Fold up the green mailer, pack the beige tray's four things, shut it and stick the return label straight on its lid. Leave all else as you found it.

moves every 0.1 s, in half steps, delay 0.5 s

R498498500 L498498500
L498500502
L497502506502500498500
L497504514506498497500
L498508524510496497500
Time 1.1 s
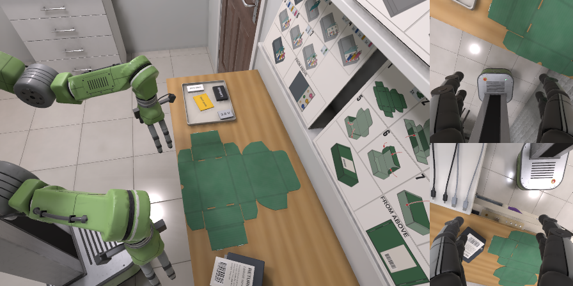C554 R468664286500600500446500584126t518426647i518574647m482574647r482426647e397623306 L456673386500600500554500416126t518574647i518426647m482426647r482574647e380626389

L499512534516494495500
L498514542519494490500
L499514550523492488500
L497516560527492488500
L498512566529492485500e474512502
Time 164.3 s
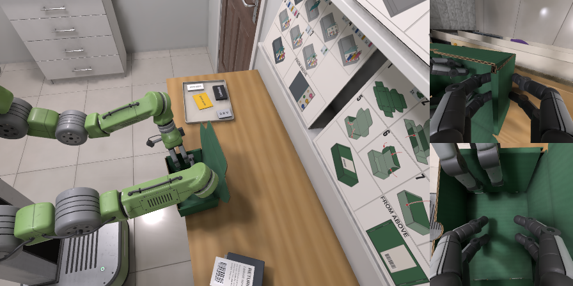C554 R490709356488590542595499530044t518470647i518530647m482533647r482471646e424650305 L477709379529590468472540587028t518524645i518480644m482481645r482520645e386672388

L503494495558500518500t500491497i500507498m500512496r500485495
R490528498m500494500r500495502 L500496498554498517500t500491497i500508498m500513495r500484494
L499498504536498511500t500492497i500510497m500514495r500483493
Rm500493499 L499500506519500506500t500492497i500511496m500514494r500482492
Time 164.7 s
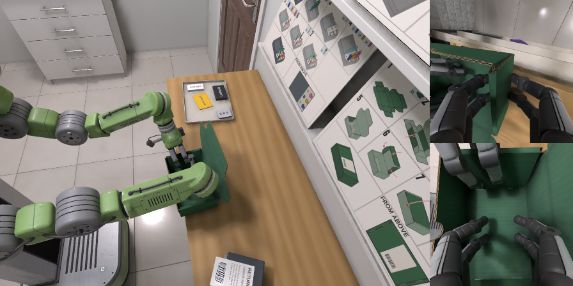C554 R490709356488590542595499530044t518470647i518530647m482532647r482470646e424650305 L477709379528591469472539588021t518521645i518484643m482484644r482518644e385672388

Rr500495502 L498500508i500513495m500516493r500481491
L498498510t500492497i500515495m500517493r500481491
L498496510t500492496i500516494m500519492r500480490
L498494510i500517493m500520491r500480490
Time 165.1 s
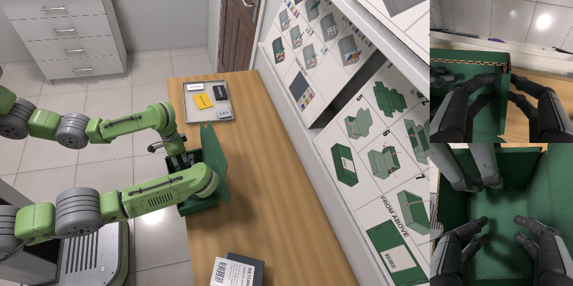C554 R490709356488590542595499530044t518470647i518530647m482532647r482471647e425650305 L477708380518598500469506595017t518517644i518484643m482485643r482516644e391668382

L498492508t500494497m500519491r500481490
L500494502t500489497i500518492m500524489r500477488
L500500500t500488496i500520491m500525488r500476487
Rr500495503 L500504500i500521491m500526487r500475487
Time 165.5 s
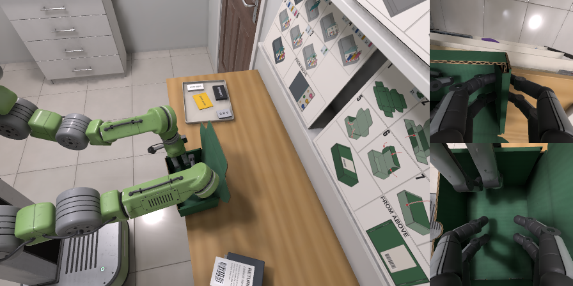C554 R490709356487590542595499530044t518470647i518530647m482529647r482471646e425650305 L476708380517598505469500595012t518514643i518485643m482486643r482513644e392667380

Rm500497500 L500508500t500487494i500521489m500527485r500473485
L500510500i500522489m500528484r500472484
Rr500493503 Lt500486493i500523487m500529483r500471482
Rr500492503 Lt500485493i500524487m500530482r500470481
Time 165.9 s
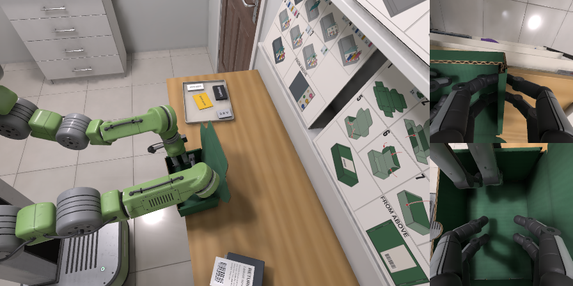C554 R490709356487590542595499530044t518470647i518530647m482529647r482470646e425650305 L476708381516599505469500595005t518510642i518490642m482490642r482510643e392667380

hold
R490520498m500498500 L500508500
R488486498r500491503 L498504500
R488444498 L496498499
R491400496m500501500r500497500
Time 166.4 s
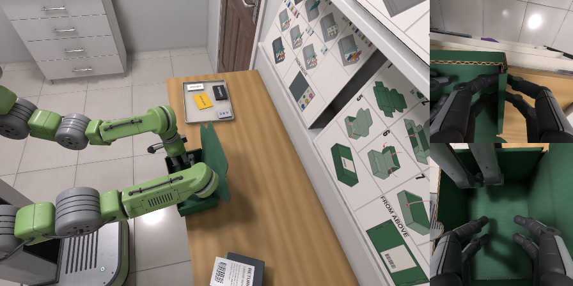C554 R489709356487590542595499531044t518470647i518530647m482529647r482471646e425650305 L476708381517598506469500595003t518510643i518491642m482491643r482510643e392667380

R489386483m500502500r500504498e498460491 L496498499
R486408446r500506498e497478475 L496498499500500498500t500487494i500521490m500527485r500472484
R486442409500496498500m500502500 L500498500t500492497i500514494m500520490r500479489
R485472391499478484500 L511498496500502498500
R486488387497458467500 L524498493500504498500
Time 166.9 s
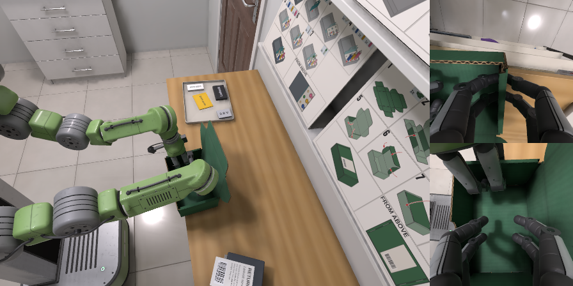C554 R488705355486590542595500531044t518470647i518530647m482527647r482464649e423648305 L476708381516599506469500595003t518510643i518491642m482491643r482510643e392667380

R486496387494448460500 L541500490500508500500m500521489
R486498389490446459500 L553500488500510500500
R486498389488444461500 L560498486500512498500t500490495i500516492m500523488r500477487
R486498389486444460500 L558498485500512498500t500487494i500519490m500526485r500473484
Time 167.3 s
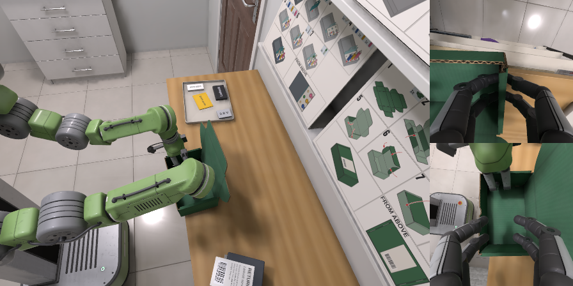C554 R486685342489590542594497533044t518470647i518530647m482529647r482469647e420643299 L476708381517598506469500595004t518511643i518490643m482490643r482510644e391667380

R486498387483444462500 L545498489498508498500t500485492i500522487m500529482r500470481
R486496389481444463500 L530498492499506496500t500484491i500524486m500530481r500469480
R484496389479444465500e469526469 L515498497
R484498389477446465500e471526472 Lt500485492e504500501
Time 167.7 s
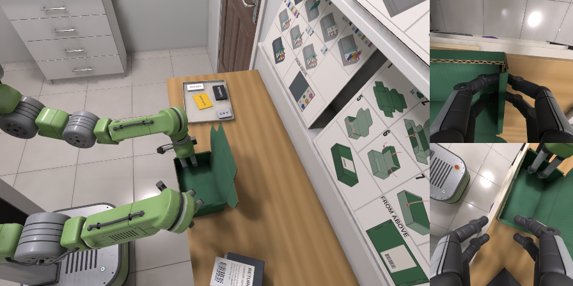C554 R484685318502593536571473565044t518470647i518530647m482530647r482469647e410650290 L486708378516599505475500597004t518511643i518491643m482490643r482510644e399663379

R484496389474446466500 Lt500490496i500516492m500524487r500476486
R485496391472446468500 Lt500493497i500513494m500521489r500479488
R488498400471450472500 L498500502500500500500
R487498412472458476500 Lt500492496
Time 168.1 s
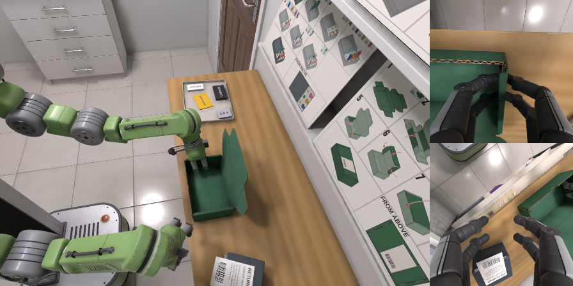C554 R482684294516594529530468590044t518470647i518530647m482530647r482469647e403657283 L495708376517598503481500598003t518510643i518491643m482491643r482509643e408657378

R489498433479468482500
R493498454484478487500
R496496479
R497498495
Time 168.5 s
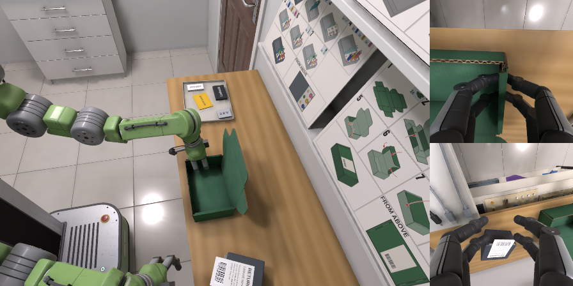C554 R479684270530593521485483597044t518470647i518530647m482530647r482469647e397664276 L496708376518598503481500598004t518511643i518491643m482490643r482510644e408657378

R498500502498500500500
hold
R498498502500500500500
hold
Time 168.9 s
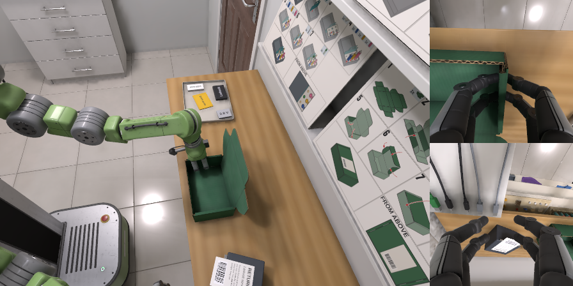C554 R478684256538591515463500593044t518470647i518530647m482530647r482469647e395669272 L496708376517598503481500598004t518511643i518491643m482490643r482510644e408657378

hold
hold
R497498504
R497496504 L495500503
hold
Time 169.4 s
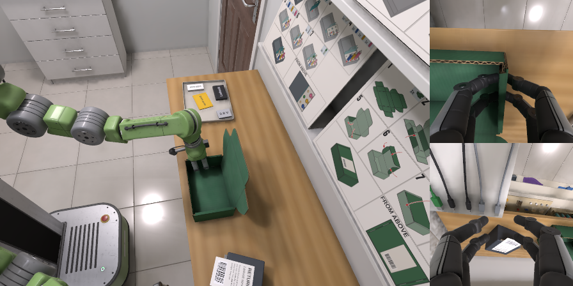C554 R478684256538591515463500593044t518470647i518530647m482530647r482469647e395669272 L496708376517598503481500598004t518511643i518491643m482490643r482510644e408657378

Lt500491496i500515493m500523487r500476486
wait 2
Lt500495498i500509496m500515493r500485493
Lt500499500i500502500m500503499r500497499
Lt500501500i500499500m500499500r500501500
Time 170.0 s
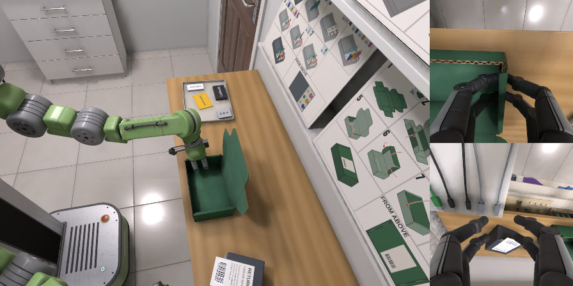C554 R478684256538591515463500593044t518470647i518530647m482530647r482469647e395669272 L495708376517598503481500598004t518511643i518491643m482490643r482510644e408657378

Lt500501500i500499500m500499500r500501500
Lt500502500i500498500m500498500r500501500
Lt500503500i500498500m500498500r500502500
Lt500510501i500490501m500490501r500511501
Lt500515502i500483502m500483502r500517502
Lt500513502
Lt500508502i500490502
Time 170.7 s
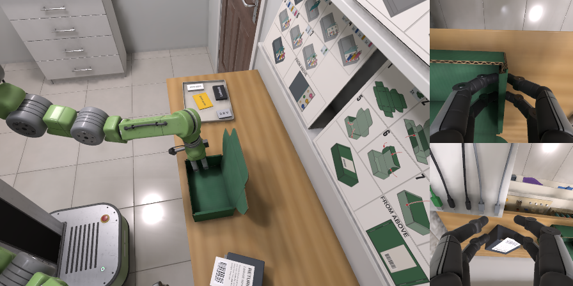C554 R478684256538591515463500593044t518470647i518530647m482530647r482469647e395669272 L495708376517598503481500598008t518512644i518489643m482488644r482512644e408657378

Lt500504501i500495501
hold
Lr500502500
hold
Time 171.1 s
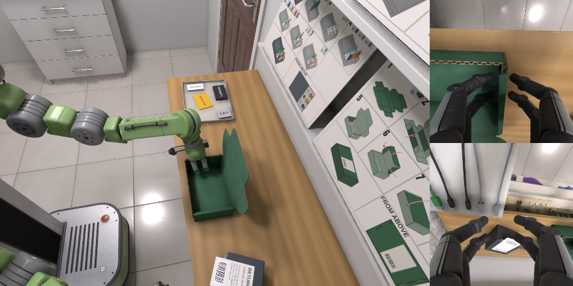C554 R478684256538592515463500593044t518470647i518530647m482530647r482469647e395669272 L495708376517598503481500598031t518524645i518477645m482477645r482523646e408658378

L498494502
L498488502
L498482502
L498476502
L498476502m500499500
L498484502
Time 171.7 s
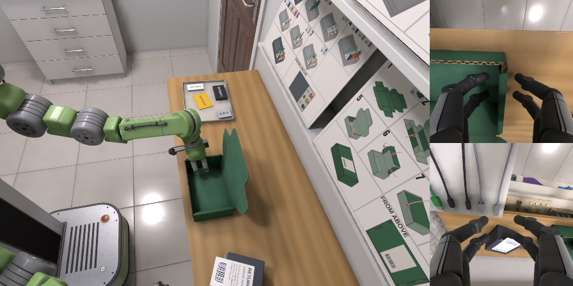C554 R478684256538591515463500593044t518470647i518530647m482530647r482469647e395669272 L495708376518598503481500598044t518530646i518470646m482471646r482530646e408658378

L498494502
hold
hold
L498480500504500503500t500505500i500495500m500495500r500505500
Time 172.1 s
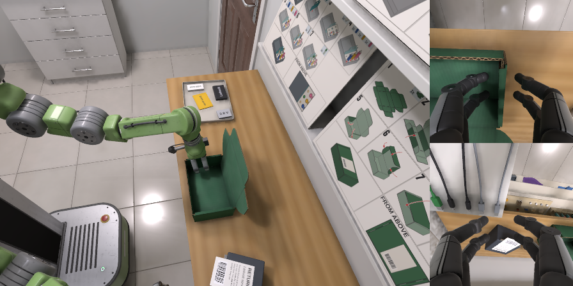C554 R478684256538591515463500593044t518470647i518530647m482530647r482469647e395669272 L495705376518598503481500598044t518530646i518470646m482471646r482531646e408656378

L497460504505500507500t500511500i500489500m500489500r500510500
R498498502 L497450516508500510500t500515500i500484500m500484500r500515500
Re502498500 L496452532510500512500t500517500i500482500m500482500r500518500e527462506
L494464548510500512500t500518500i500481500m500481500r500519500
L492482558508500512500t500517500i500482500m500483500r500518500
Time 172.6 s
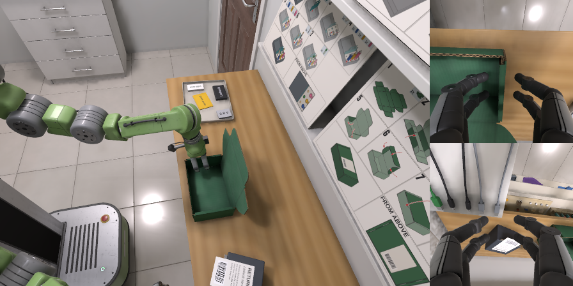C554 R478684256538592515463500593044t518470647i518530647m482530647r482469647e395669272 L495703376518598503481500598044t518530646i518470646m482470646r482531646e408655378

L494492552506500509500i500488500m500488500
L496496542507500507500
L496504522
L496512507502498502500
